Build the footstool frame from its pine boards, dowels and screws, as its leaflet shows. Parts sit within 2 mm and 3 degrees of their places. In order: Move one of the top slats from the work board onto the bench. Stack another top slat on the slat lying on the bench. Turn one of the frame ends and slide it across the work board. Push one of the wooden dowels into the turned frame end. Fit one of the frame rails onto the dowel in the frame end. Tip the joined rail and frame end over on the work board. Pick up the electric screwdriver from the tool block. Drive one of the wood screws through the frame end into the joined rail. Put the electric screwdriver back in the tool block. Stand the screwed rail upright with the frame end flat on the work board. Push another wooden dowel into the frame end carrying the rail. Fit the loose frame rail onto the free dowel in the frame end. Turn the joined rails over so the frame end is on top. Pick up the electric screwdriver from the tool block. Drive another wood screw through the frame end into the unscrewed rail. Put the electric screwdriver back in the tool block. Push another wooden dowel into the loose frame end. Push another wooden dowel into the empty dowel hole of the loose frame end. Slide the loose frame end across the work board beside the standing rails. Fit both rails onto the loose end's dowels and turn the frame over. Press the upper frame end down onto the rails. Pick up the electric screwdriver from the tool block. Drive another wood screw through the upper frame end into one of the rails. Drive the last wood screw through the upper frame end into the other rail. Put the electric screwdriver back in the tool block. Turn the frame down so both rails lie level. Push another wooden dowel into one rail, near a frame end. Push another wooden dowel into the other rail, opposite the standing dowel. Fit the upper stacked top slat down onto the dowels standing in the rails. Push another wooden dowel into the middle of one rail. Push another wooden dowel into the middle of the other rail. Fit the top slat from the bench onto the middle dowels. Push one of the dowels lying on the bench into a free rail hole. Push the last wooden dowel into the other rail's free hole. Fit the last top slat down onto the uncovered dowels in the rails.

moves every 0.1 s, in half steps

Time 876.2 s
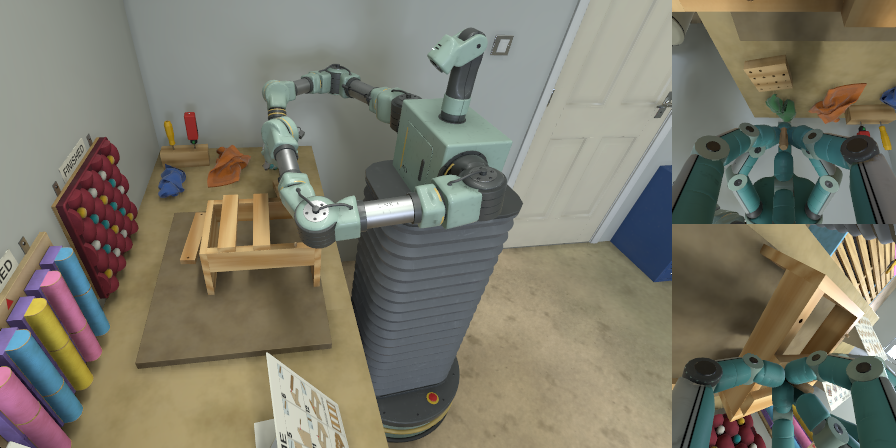C539 R467663519512574434514433427003t500492631i509504632m491504632e510621607 L467656514490573567421535450018t500517647i515491647m485491646e502633413

Lt500496500i496502500m503502501
Lt500495500
Lt500495500i495502500m504502500
Lt500495500i495503500m505503500
Lt500495500i495503500m505503500
Lt500495500i495503500m505503500
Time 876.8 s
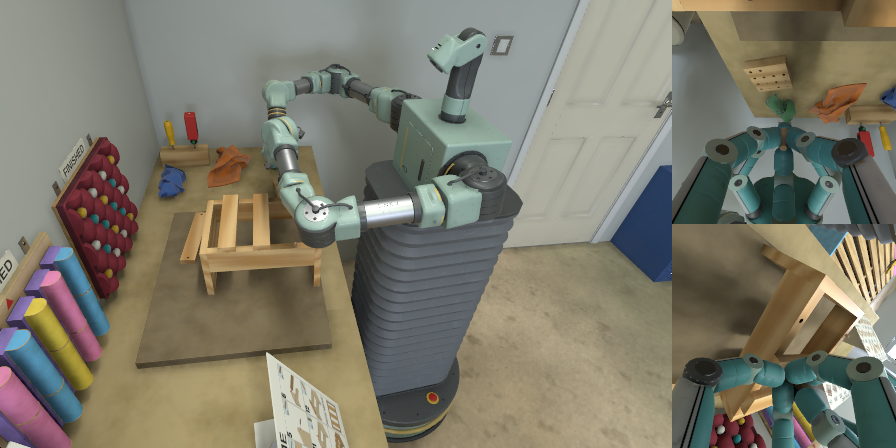C539 R467663519512574434514433427003t500492631i509504632m491504632e510621607 L467656515490573567421535450006t500511647i510494647m490494647e502633413

Lt500499499i499501499m502501499
Lt500496497i494503496m506503496
Rt500501500 Lt500493495i490506493m510506493
Li491506494m509505494
Lt500493497m508505495
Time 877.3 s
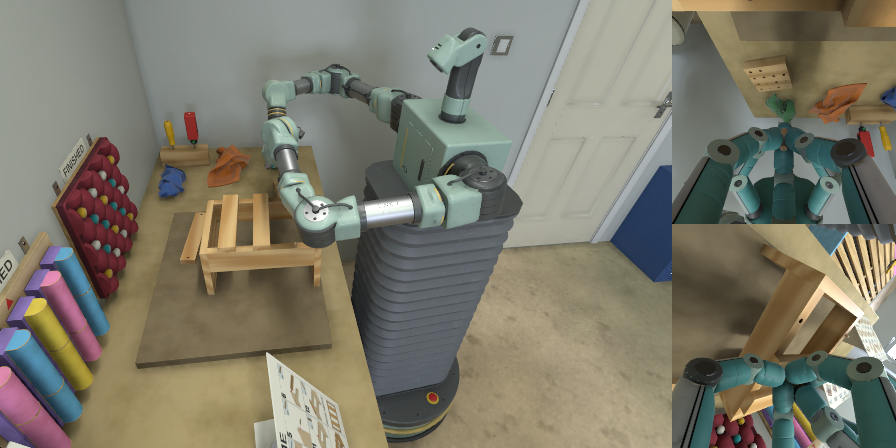C539 R467663519512574434514433427003t500492631i509504632m491504632e510621607 L467656515490573567421535450003t500510646i508495646m492495646e502633414

Li492505495
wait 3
Ri493499496
L503496498
hold
hold
Ri497499498m503499498 Lt500490495i488507493m512507493
Rt500499500i500499500m500499500 Lt500488493i485509491m514508491
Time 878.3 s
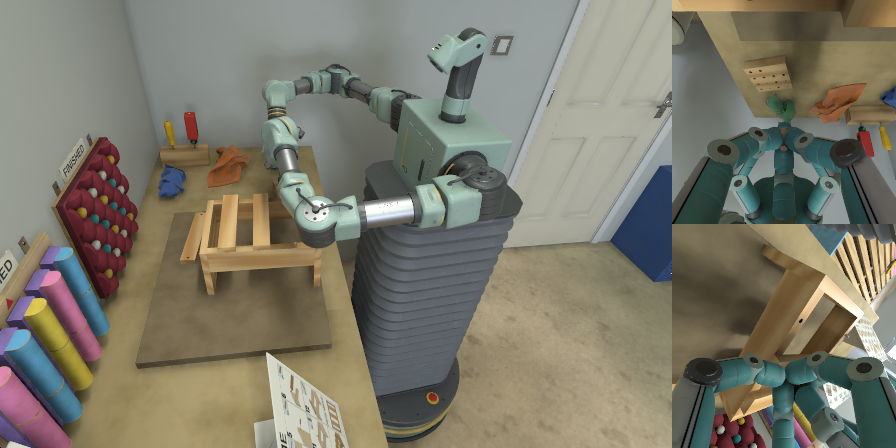C539 R467662519512574434514433427003t500492631i509505632m491504632e510621607 L467656515490573567421535450003t500509646i508495646m492495646e502633413

Rt500498500i501501500m499501500
Rt500497500i502502500m498502500
Rt500496500i504502500m496503500
Rt500492501i507504500m494504500
Ri505503500
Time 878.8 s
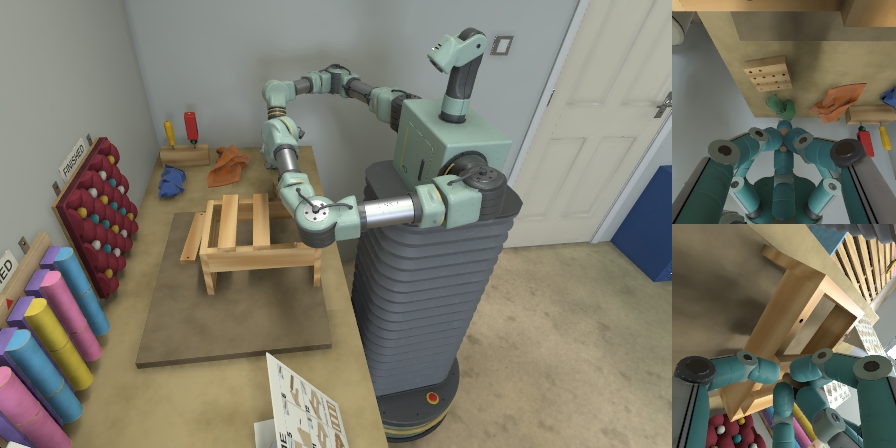C539 R467663519512574434514433427015t500486632i514507632m486507632e510621607 L467656515490573567421535450002t500509646i508495646m492495646e502633413

Rt500495501
hold
Rt500499500
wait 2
R503498500
R501498504
R500500513
R499502521
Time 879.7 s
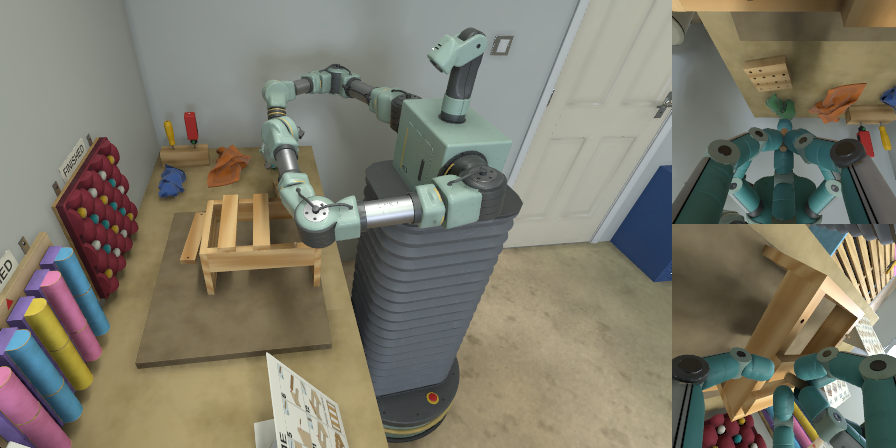C539 R466663520512574434514433427020t500482632i516509632m484509632e510621607 L467656514490573567421535450002t500509646i508495646m492495646e502633413

R498504530
R495504536
R495504539
R497504538
R498504530
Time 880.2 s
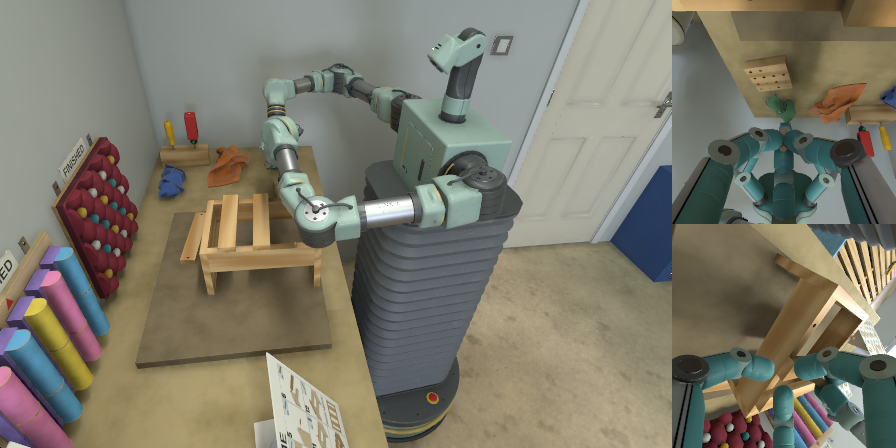C539 R465664528512574434514433427020t500482632i516509632m484509632e514621610 L467656515490573567421535450002t500509646i508495646m492495646e502633413

R501502517
hold
hold
hold
R501494502506496505500 L505498494492500499500
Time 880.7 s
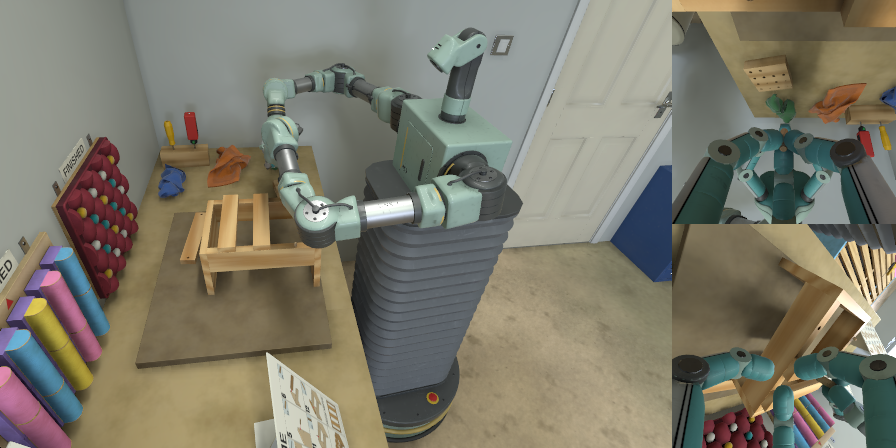C539 R465665530512574434514433427020t500482632i516509632m484509632e515621610 L467656514490573567421535450002t500509646i508495646m492495646e502633413

R499492508515492509500 L508498491480500498500
R494490522525484516500 L515500481466500496500
R488488537534480521500 L521504471455500494500
R483484553544472524500 L529510460444500493500
R478480563551468526500 L533514454437500491500
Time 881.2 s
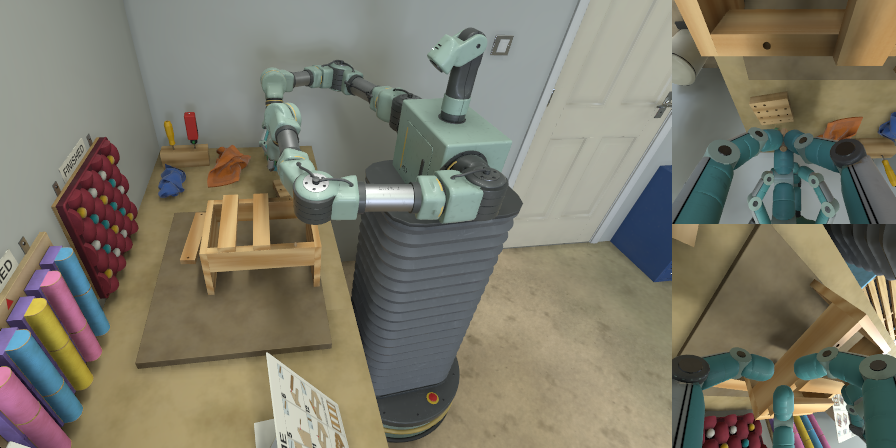C539 R462663538509588454533454417020t500482632i516509632m484509632e513618609 L471659508493590543422522441002t500509646i508495646m492495646e500620418

R476480570555462525500 L533520451434500490500
R477480568554462524500 L531526455437500491500
R481482560552464518500 L523528464448500492500
R485484549545468513500 L517530477459500493500
R489490531535476509500 L510532487476500496500
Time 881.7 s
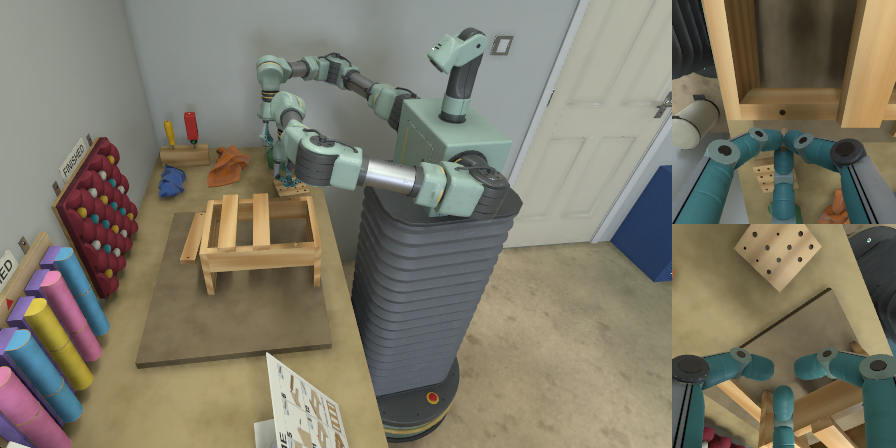C539 R457660553502600492559492420020t500482632i516509632m484509632e508611605 L476665500500600503423502436002t500509646i508495646m492495646e501605430

R493492518525484506500 L507532492
L505522496497500500500
R503496500507496502500
hold
L504498499
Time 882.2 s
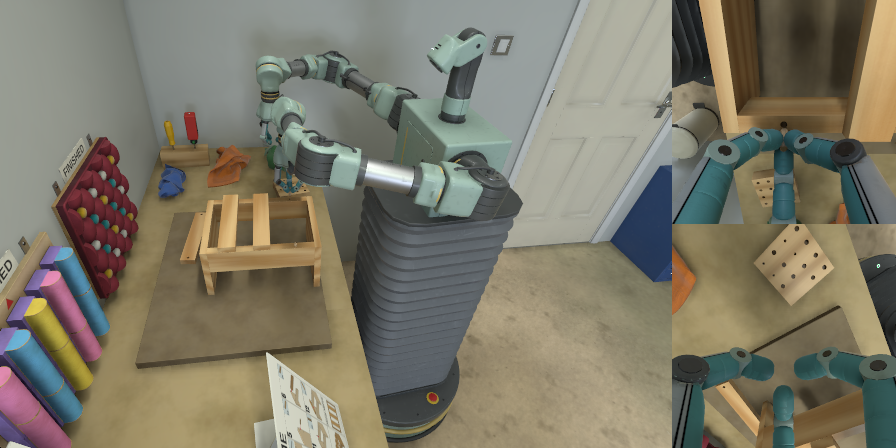C539 R456660555500600500564500423020t500482632i516509632m484509632e506609603 L476669499500600500423500436002t500509646i508495646m492495646e500606433

hold
hold
L503500498
L503504498498500501500
L503508498
L504510499
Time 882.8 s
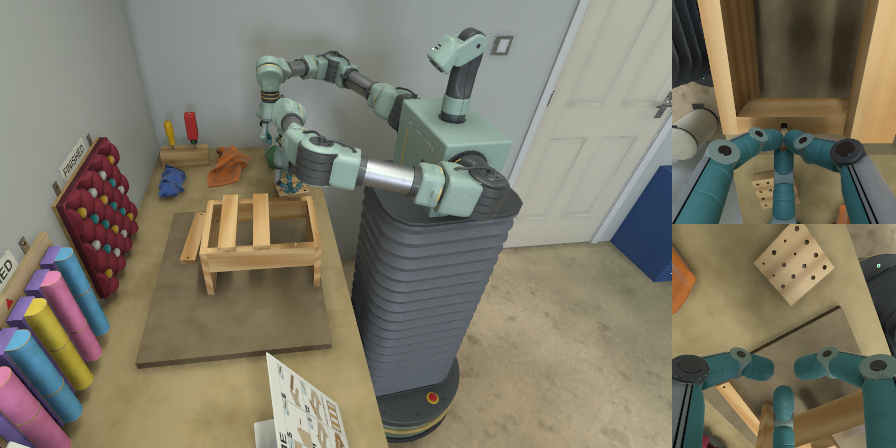C539 R456660555500600500564500423020t500482632i516509632m484509632e506609603 L476670499500600500423500436002t500509646i508495646m492495646e500607433

L504512499
L504514499
L502516499t500489495i485510490m514509491
L502514499
L502508499
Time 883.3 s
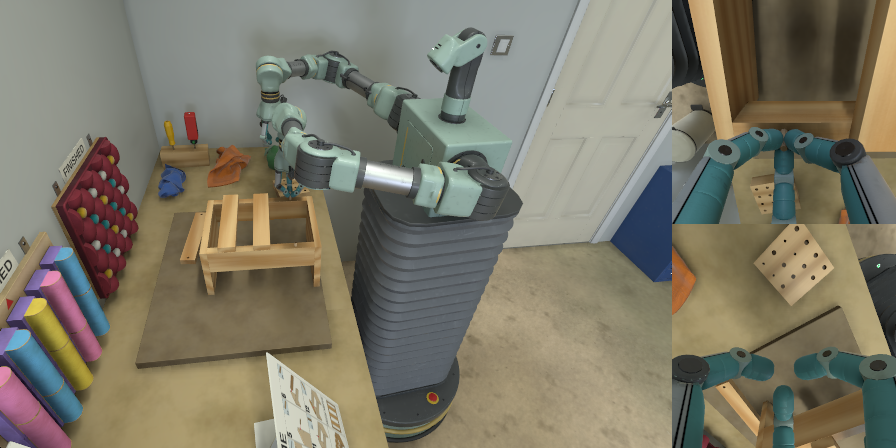C539 R456660555500600500564500423020t500482632i516509632m484509632e506609603 L476673499500600499423499436002t500509646i508495646m492496646e500609433

L503504498
hold
hold
L503500498t500494497i492505495m507504496
L503496498t500501500i499500500m501500500
L503484498t500502500i501499500m499499500
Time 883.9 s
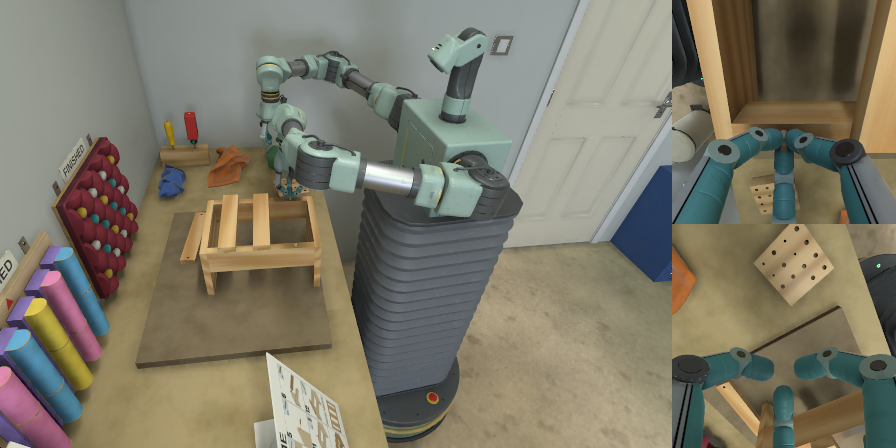C539 R456660555500600500564500423020t500482632i516509632m484509632e506609603 L476674499500600500423499436003t500510647i509495646m492495646e500609433

L504472499t500503500i502499500m498499500
L506466501t500503499i503498499m497498499
L510468503t500505500i505497500m495497500
L516480508
L520488512
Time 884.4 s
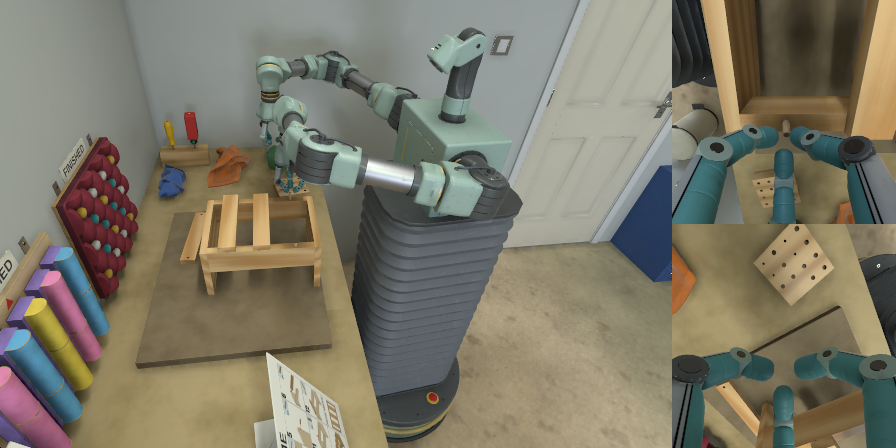C539 R456660555500600500564500423020t500482632i516509632m484509632e506609604 L477668500500600500423499436014t500516647i513492646m487493646e501605433

L517496512m498499500
L513498507t500501500
L507504502
L504512499
L502520496
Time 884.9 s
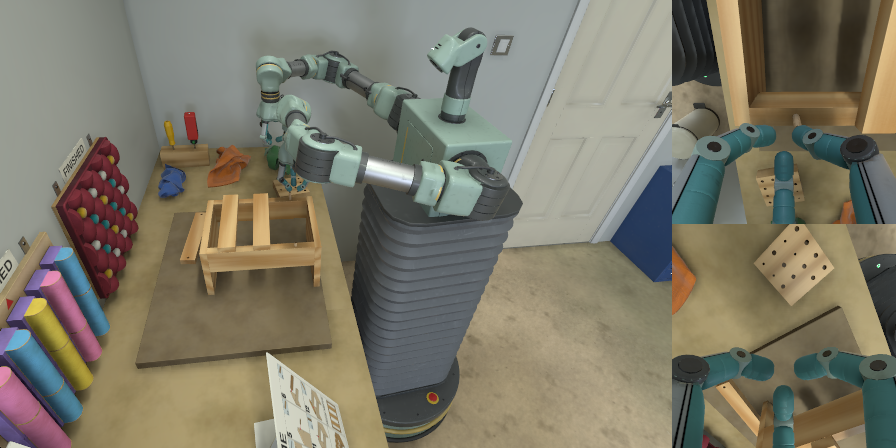C539 R456660555500600500564500423020t500482632i516509632m484509632e506609603 L479669502500600499423499436018t500517647i515492647m485492646e501606435

L502522496
L504526495
L504532495
L504536495
L504540495t500504502
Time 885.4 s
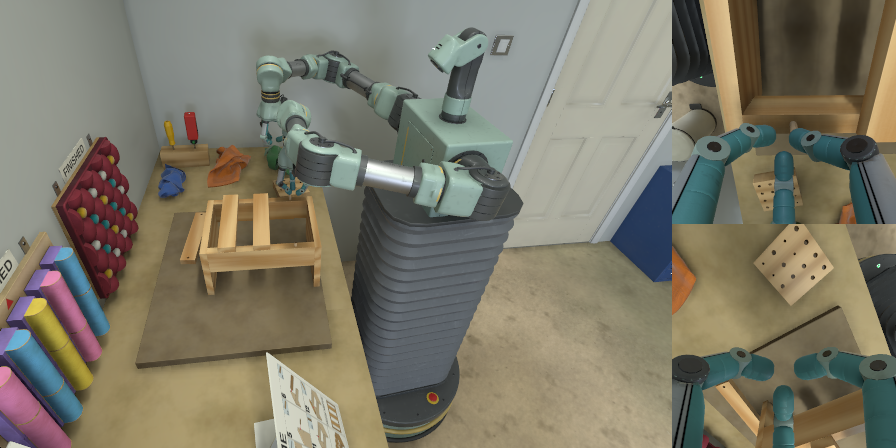C539 R456660555500600500564500423020t500482632i516509632m484509632e506609603 L478672501498600499423498436015t500513644i515492647m485491646e500608434

L505544496t500505504
L508548497t500507505
L509544498t500510506
Lt500512508
Lt500514509
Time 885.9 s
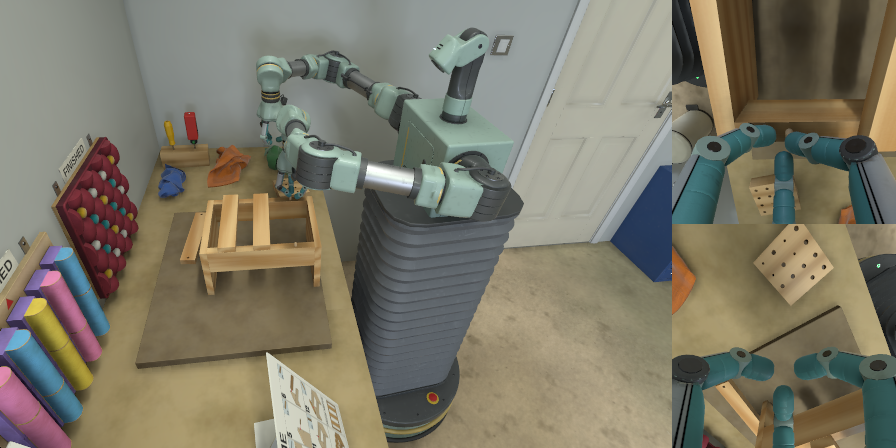C539 R456660555500600500564500423020t500482632i516509632m484509632e506609603 L477675500497600499423497436013t500510642i515492647m485491646e500610434

Lt500516510
Lt500517510
L510534500t500519510
L511522501t500520509
L512506503t500521509
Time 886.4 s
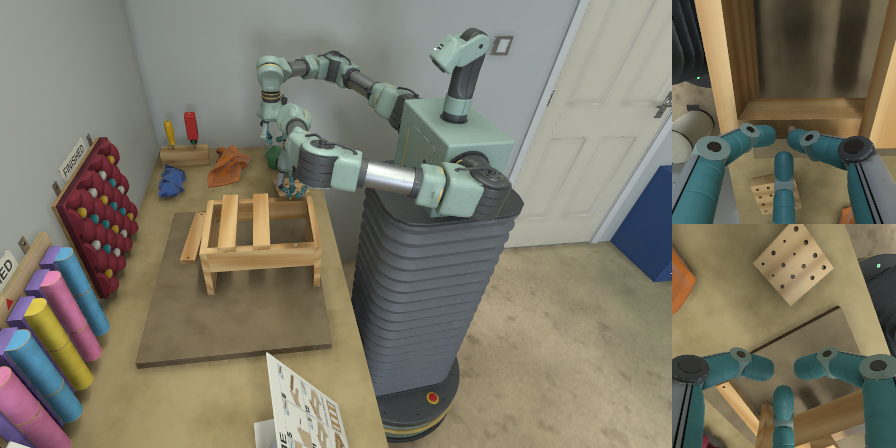C539 R456660555500600500564500423020t500482632i516509632m484509632e506609603 L478674501497600499423497436015t500513645i515492647m485491646e500609435

L511486504t500521508
L508468501t500519507
L506440501t500507502
R505494496 L510418503t500490496
R506494498500500500500 L512422506t500486495
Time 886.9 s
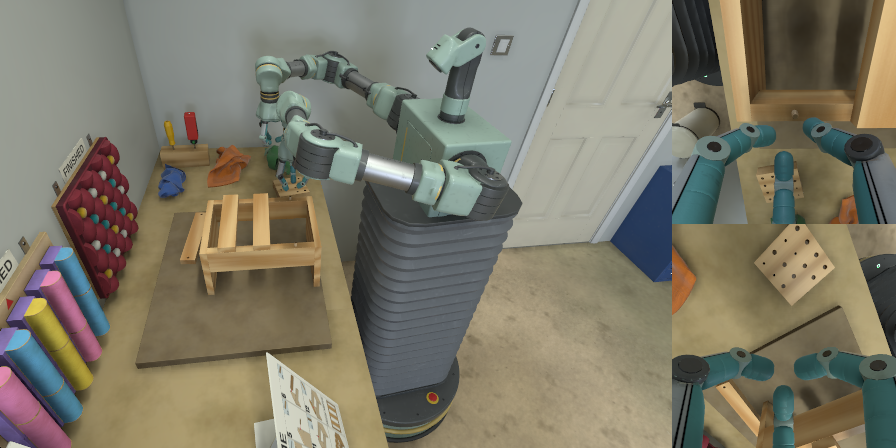C539 R455660555500600500564500423020t500482632i516509632m484509632e506609603 L479664502500600499423499436023t500525650i515492647m485491646e501603435

L512440506t500489495
L506466505
Lt500498499
hold
hold
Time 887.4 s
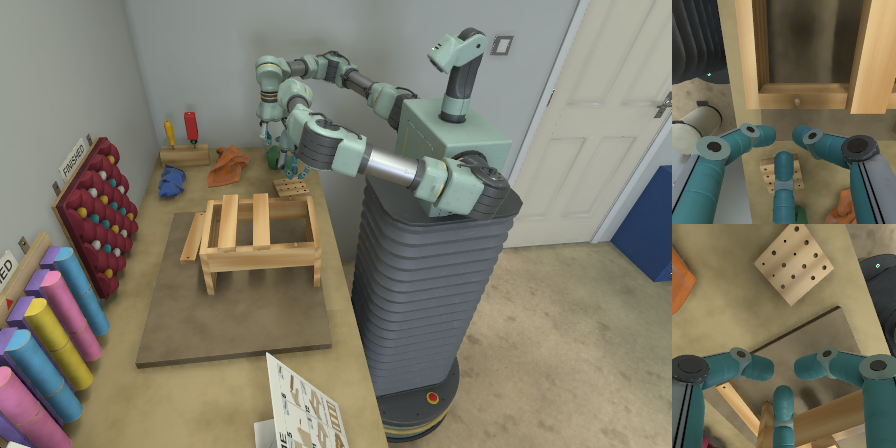C539 R455660555500600500564500423020t500482632i516509632m484509632e506609603 L480659503500600499423499436018t500517647i515492647m485491646e502598436

hold
L505496496 B500500501
B499497508
B497491521
B495483538
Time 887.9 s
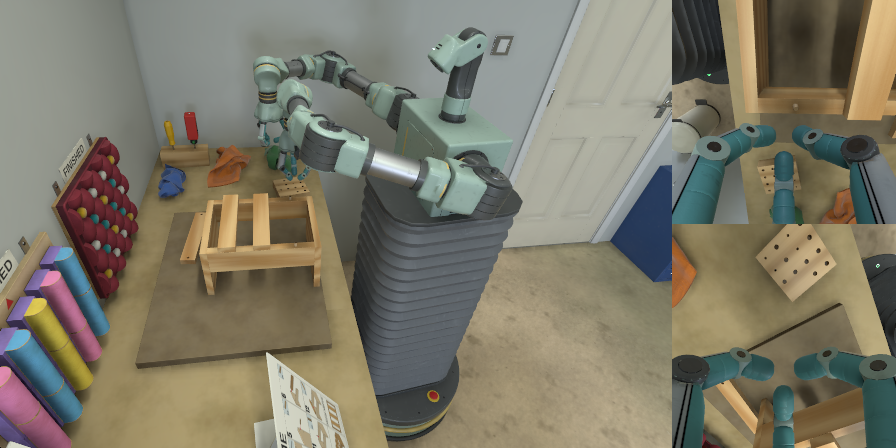C539 R454660553500600500566500424020t500482632i516509632m484509632e504609603 L480658501500600500424500435018t500517647i515492647m485491646e503598435

B493476553
B492471565
L502498503 B491468573
B491466578
B491466578
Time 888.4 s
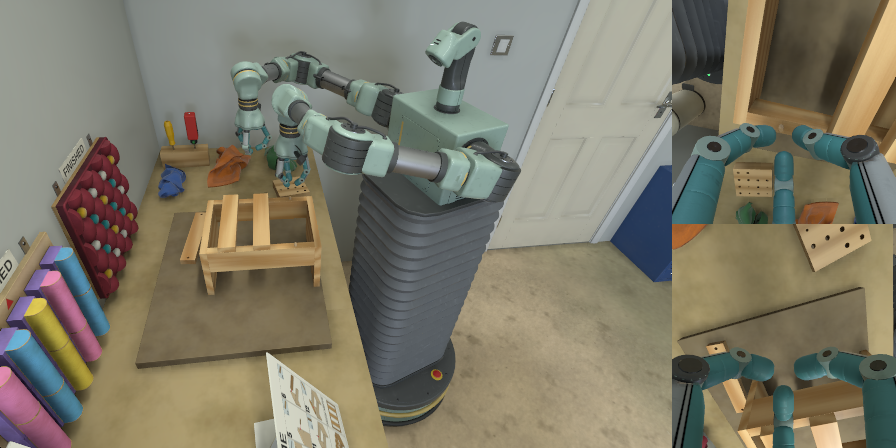C539 R440660535500600500582500443020t500482632i516509632m484509632e479609596 L478658491500600499443499418018t500517647i515492647m485491646e516598433

B491468575
B492471568
B493475558
B494481544
B496488528
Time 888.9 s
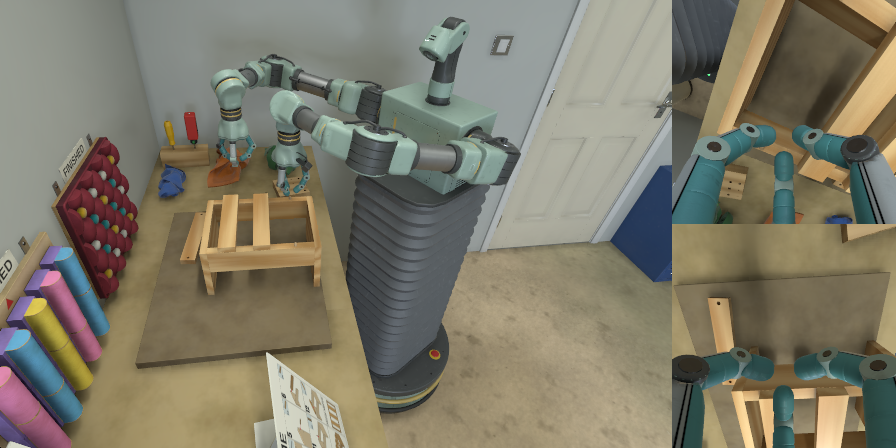C539 R432660517500600500592500461020t500482632i516509632m484509632e456609583 L478658482500600499461499408018t500517647i515492647m485491646e528598432

hold
hold
hold
hold
hold
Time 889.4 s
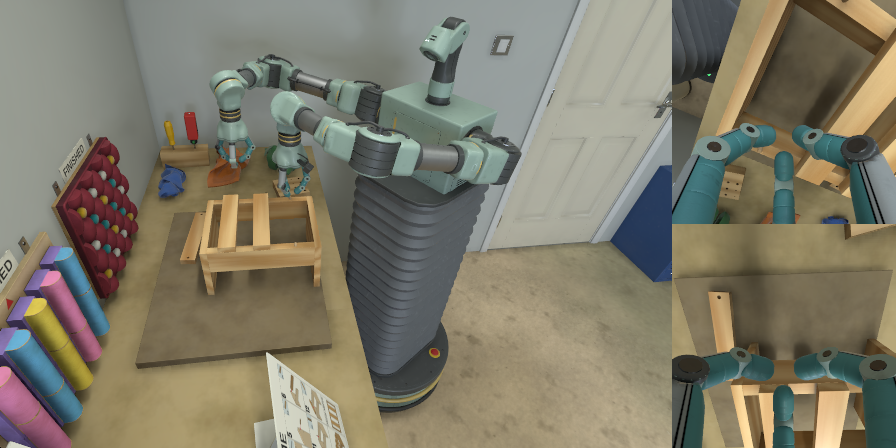C539 R433660515500600500592500462020t500482632i516509632m484509632e454609582 L479658481500600500462500408018t500517647i515492647m485491646e529598432

hold
Rt500499501i500501501m500501501
Rt500491507i507505507m493505507
Rt500470516i525515516m475515516
Rt500453515i543525515m457525515
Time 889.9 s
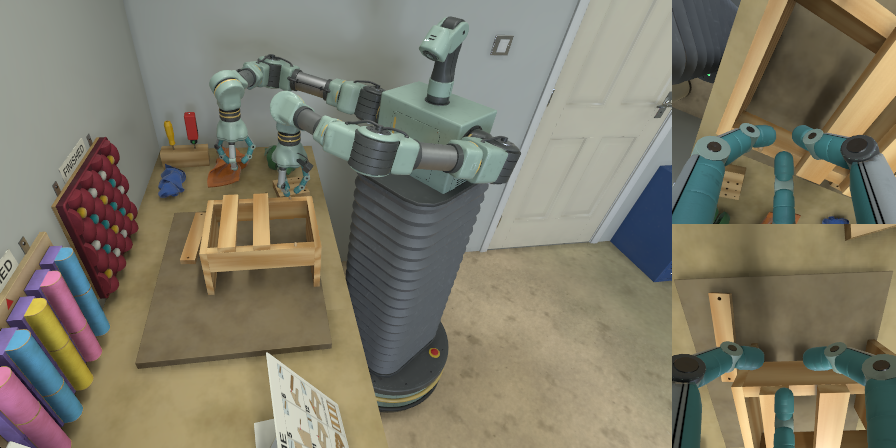C539 R432660516500600500592500462053t500465644i530517644m470517644e454609582 L478658481500600499462499408018t500517647i515492647m485491646e529598432

Rt500451508i543525508m457525508
Rt500462499i534519499m466519499
Rt500480497
hold
hold
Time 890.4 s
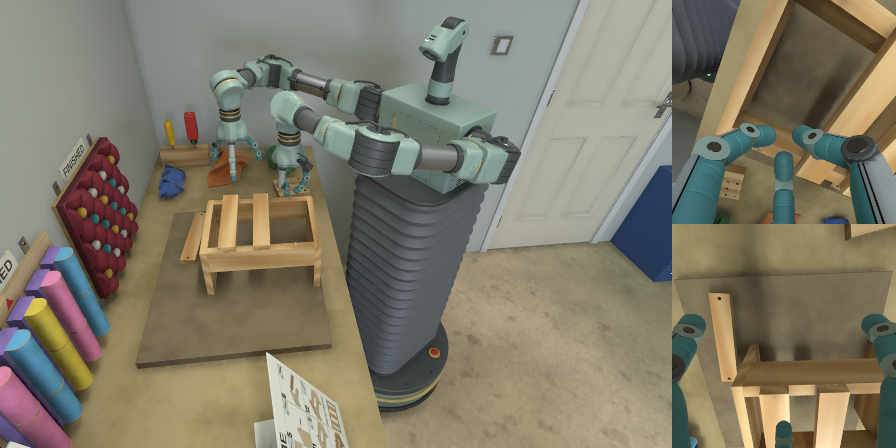C539 R432660516500600500592500462142t500419647i570540647m429540647e454609582 L478658481500600499462499408018t500517647i515492647m485491646e529598432

R504496499
hold
R498498501499496498500t500512500i493496500m507496500
R486502508496488498500t500513500i490494500m510494500
R464510515492476496500t500511500i490495500m510495500
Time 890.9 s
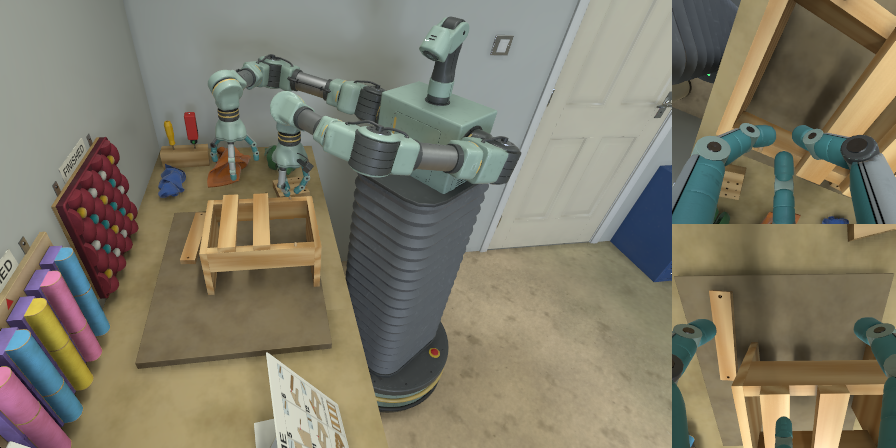C539 R431661516501600499594499466127t500429647i563536647m437536647e454609582 L478658481500600499462499408018t500517647i515492647m485491646e529598432

R439520522488464491500t500507499i491495499m509495499
R416534522485454491500t500506500i491495500m509495500
R398548516485450491500t500505500i491495500m509495500
R396564500490454497500t500506500i490494500m510494500
R405574482495462504500t500506500i490494500m510494500
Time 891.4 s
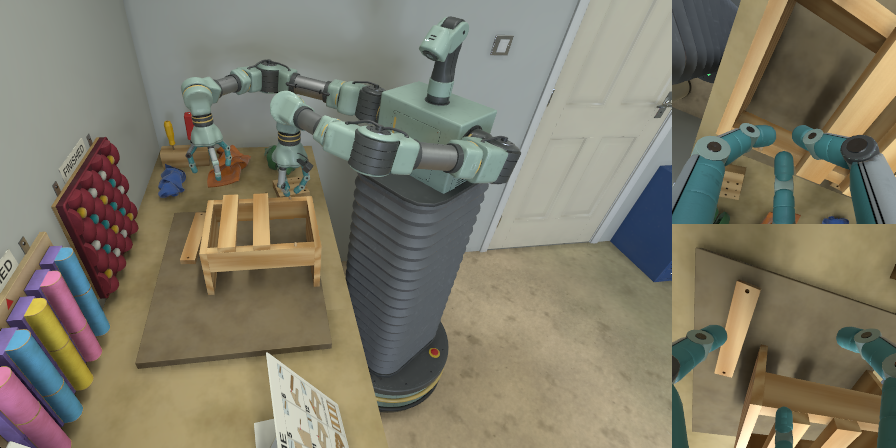C539 R411671519509599491600491499101t500438647i550529647m450529647e453612579 L478658482500600499462499408018t500517647i515492647m485491646e529598432

R423588463503474510500t500507500i491495500m509495500
R445600449508484514500t500508500i496498500m504498500
R466606446514492515500t500508500i497498500m503498500
R484602454513496513500t500497500
R497588470t500499500i492496499m507496499
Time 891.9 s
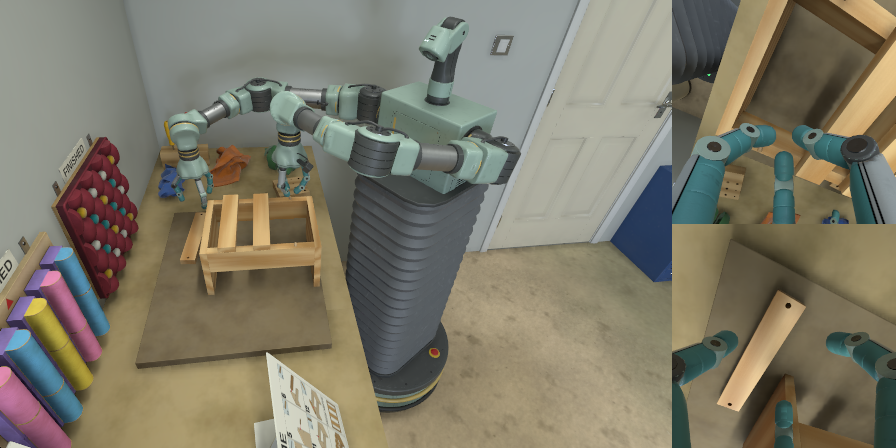C539 R400693510502600499600498509086t500445647i543524647m457525647e448621561 L478658481500600499462499408018t500517647i515492647m485491646e529598432

R503566485502500506500t500501500i499500500m501500500
R504540495501500504500t500505500
Rt500505500
R504502499t500502500i499499500m502499500
Rt500503500i501500500m499500500
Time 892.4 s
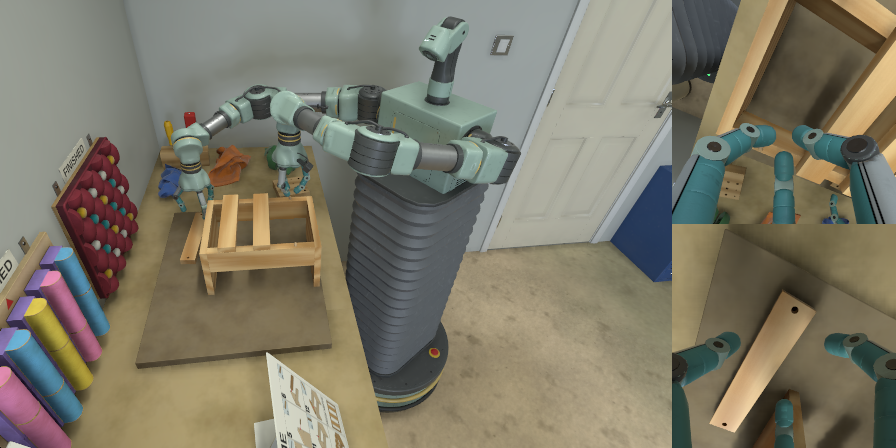C539 R400701508500600500600500509081t500449647i541524647m459524647e448626559 L478658481500600499462499408018t500517647i515492647m485491646e529598433

Rt500502500
hold
R503496500
R503500500
R504518499
R507538499
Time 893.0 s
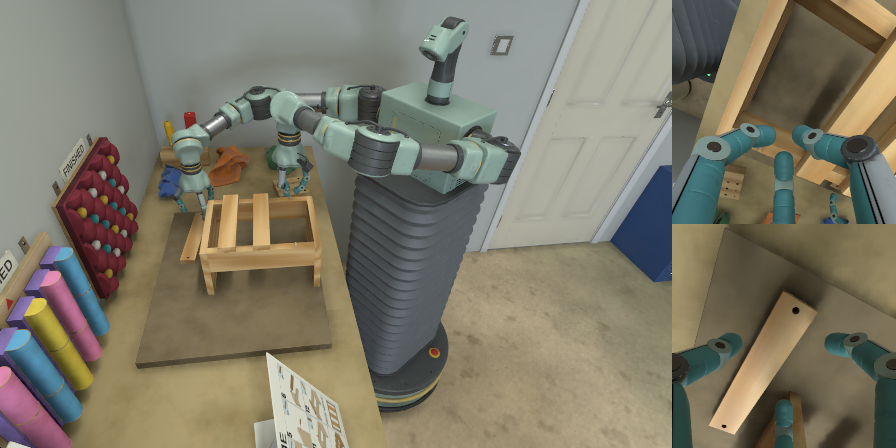C539 R400703508500600500600500509081t500451647i542524647m458524647e448627558 L478658481500600499462499408018t500517647i515492647m485491646e529598432

R507556499
R506562501
R506554501
R506540501
R504520499
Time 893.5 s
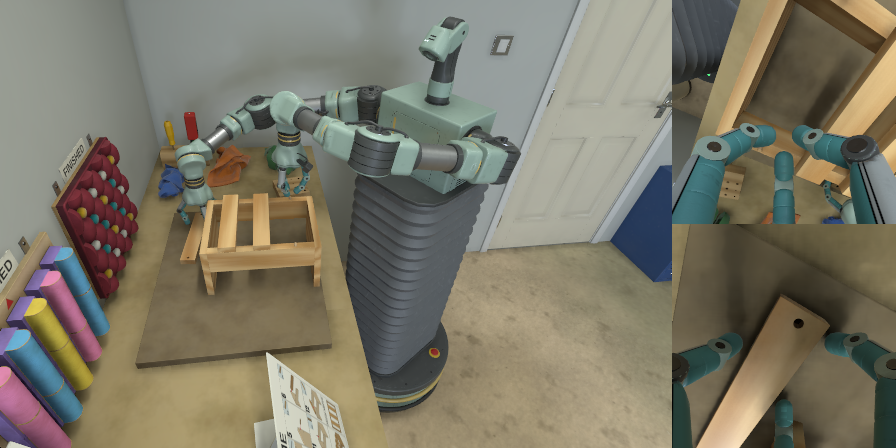C539 R400715508500600500600500509081t500451647i542524647m458524647e449633556 L478658481500600499462499408018t500517647i515492647m485491646e529598432

hold
hold
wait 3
R503494500
hold
hold
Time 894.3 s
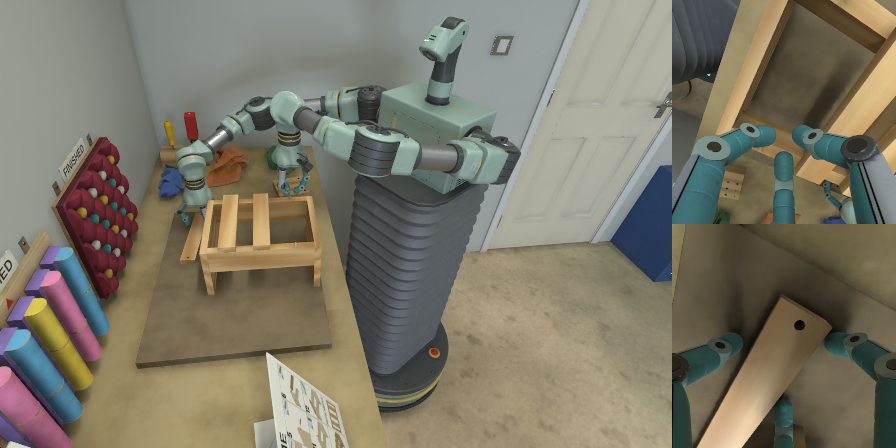C539 R400715508500600500600500509081t500451647i542524647m458524647e449634556 L478658481500600499462499408018t500517647i515492647m485491646e529598432

hold
Rt500504500i496498500m504498500
Rt500512500i490494500m510494500
Rt500512500i490494500m510494500
Rt500504499i495497499m505497499
Rt500512497i484491495m516491495
Rt500523492i471483487m528484487
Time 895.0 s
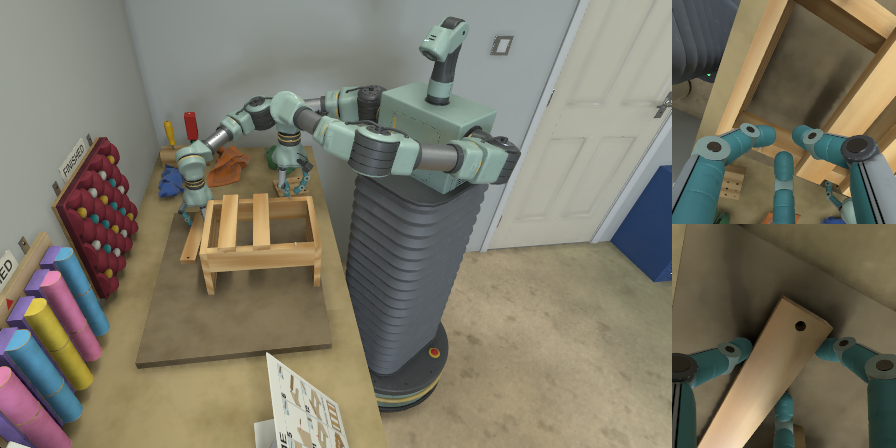C539 R400715508500600500600500509059t500461646i532519646m468519646e449634556 L478658481500600499462499408018t500517647i515492647m485491646e529598432

Rt500531489i466480482m534480482
Rt500530488i478482487m522482487
Rt500528491i487485493m513485493
Rt500522494i501490500m500490500
Rt500516496i507493503m492493503
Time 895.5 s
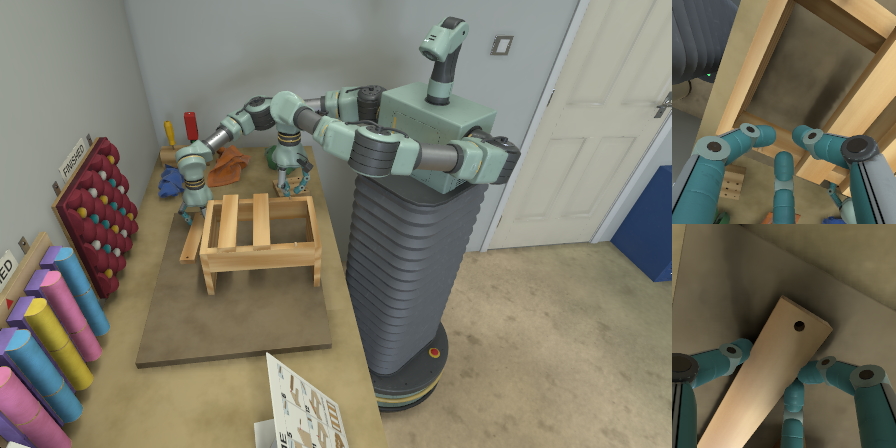C539 R400715508500600500600500509035t500461646i509516640m491516640e449634556 L478658481500600499462499408018t500517647i515492647m485491646e529598432

Rt500513498i511494504m489495504
Ri508493502m491493502
Rt500523494i494486495m506486495
Rt500532487i479480483m522480483
R506498501500500503500t500533486i478480483m523480483
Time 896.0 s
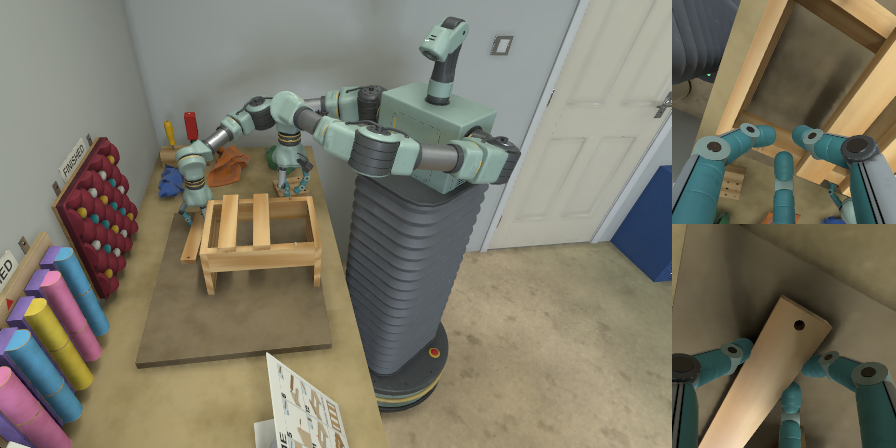C539 R400715508500600500600500509037t500462647i513516642m487516642e449634556 L478658481500600499462499408018t500517647i515492647m485491646e529598432

Rt500537485i479480484m521480484
R508498501499500506500i487480489m513481489
hold
hold
R506498501500500503500
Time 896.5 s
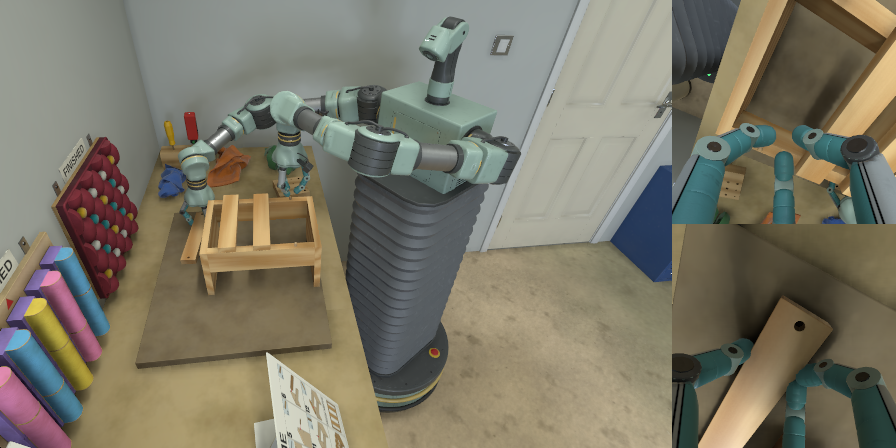C539 R401716508497600500600503509032t500462647i506517639m494516639e449634558 L478658481500600499462499408018t500517647i515492647m485491646e529598432

hold
hold
hold
hold
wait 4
R503482500 L506496495504506505500t500508500i507496500m493496500
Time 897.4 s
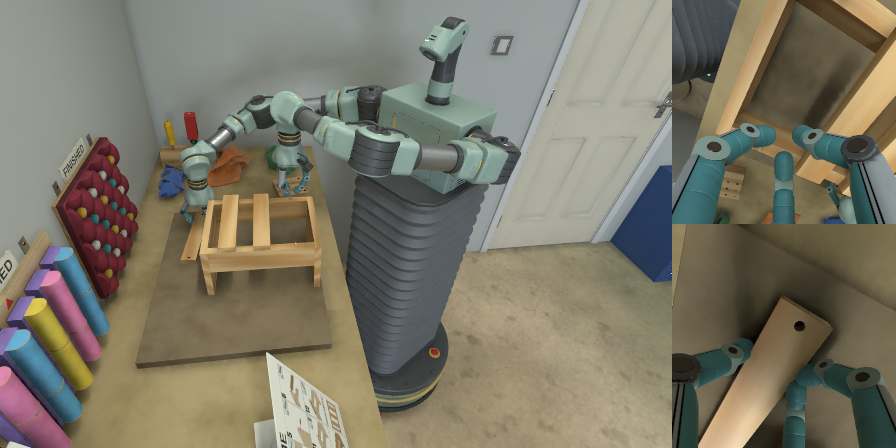C539 R401716508496600499600504509032t500462647i506517639m494517639e449634558 L478658481500600499462499408018t500517647i515492647m485491646e529598432

R503464500 L509492493507516512500t500517500i515492500m485492500
R504442499498504497500 L515486481513528520500t500524500i521488500m479488500
R508426501495506491500 L524480472516538528500t500525500i523487500m477487500
R517406502491514482500i488479488m512479488 L531474458520548535500
R525386503486520475500 L535470450521554540500
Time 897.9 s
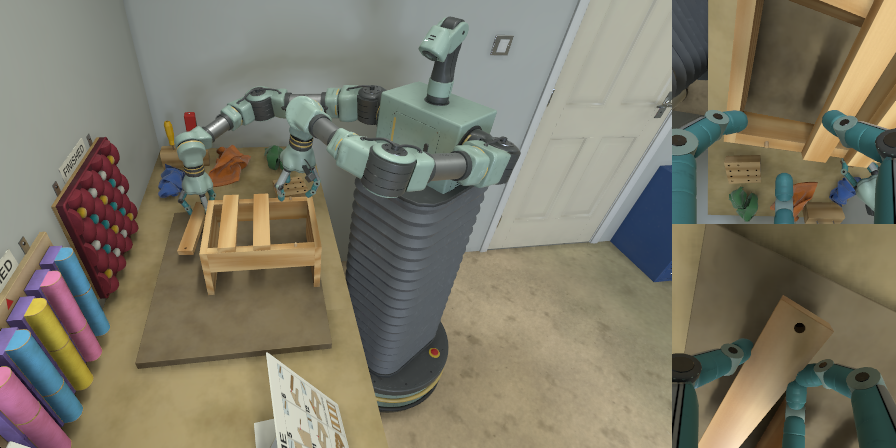C539 R402702509503600496600498503032t500462647i506517639m494516640e449628561 L481655476483598512439499421077t500548647i540477647m460477647e536600418

R536368500484526472500 L535468445520554545500
R544360498481528469500 L536470442518554547500
R553358497481528469500 L536472442516550551500
R559362492480528468500 L535476440513548553500
R567366486479526466500 L532480440510544558500
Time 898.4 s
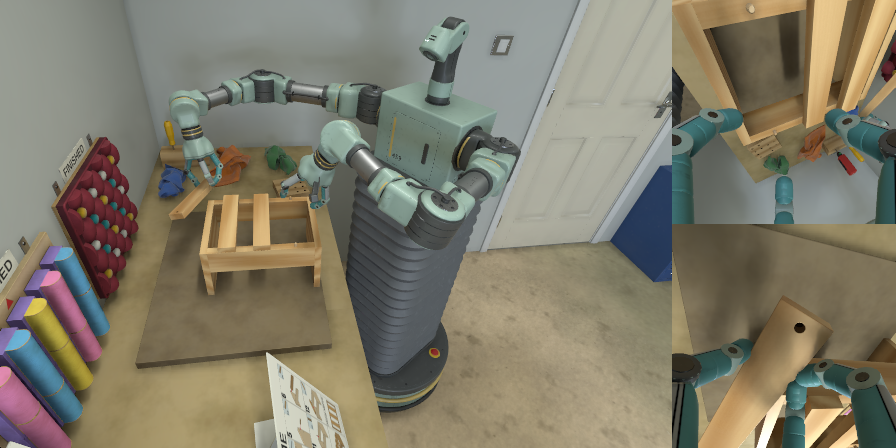C539 R411675508521596482596477486032t500462647i506517639m494516640e450617569 L487649465460585534418483446081t500549647i542476647m458476646e557611394

R572370479478526462500 L530484441507542561500
R580378473478522459500 L527488441502536564500
R585386467477520457500 L526490442499532567500
R595398456477516454500 L521496446494526571500
R602410449476514450500e501506504 L518502448490520571500
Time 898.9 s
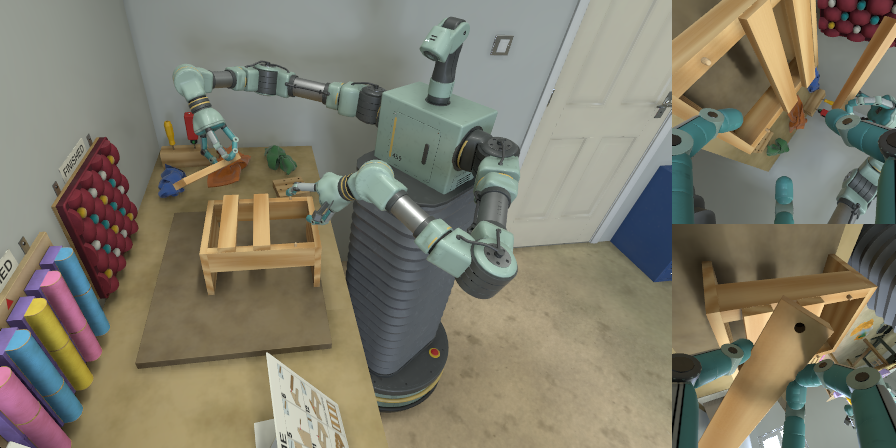C539 R431647499546579459579443477032t500462647i506516639m494516640e451613575 L492646452433555550427438471082t500549647i542476647m458476646e583629381

R609430438477508444500e499516498 L513508455485514572500
R612446429477504442500 L508514458482508572500
R616466418479498440500 L503516465478504570500
R617490412481494439500 L498524471476500570500
R616514408483488439500 L490526477473496566500
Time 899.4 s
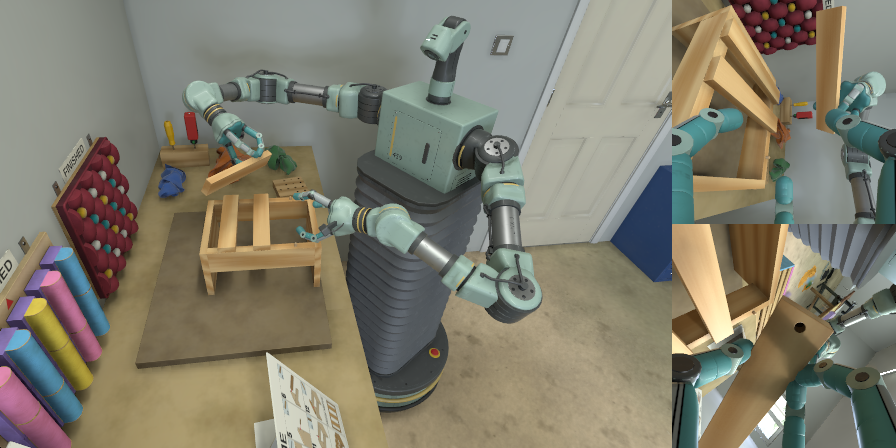C539 R457637482574545449545412488032t500462647i506516639m494516640e451620573 L492649443415522548469406487082t500549647i542476647m458476646e602648381

R610530407485486438500 L485524484474494561500
R597542412489484443500 L482518493478492550500
R581546425491484449500 L480514503484494538500
R558538445492488461500 L476506511490496523500
R539528465495492471500 L471500515
